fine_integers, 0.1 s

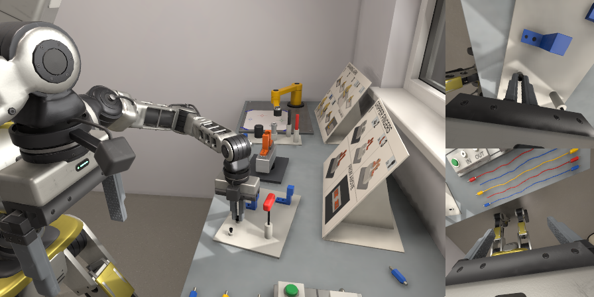R 320 -160 328, 0 0 -100, 0 -100 0, 110. L 373 300 33, 0 1 -100, 100 -6 0, 9. Base. Camera 564 -375 577, -29 85 -43, 95 30 -4
31962,-15954,32827,-31411,11,1,11000,37294,29972,3278,-22863,-21482,-65,909,0,0,0

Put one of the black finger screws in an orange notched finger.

31978,-15925,32849,-31412,10,2,11000,37294,29972,4178,-22862,-21487,-66,20,1,-4,3
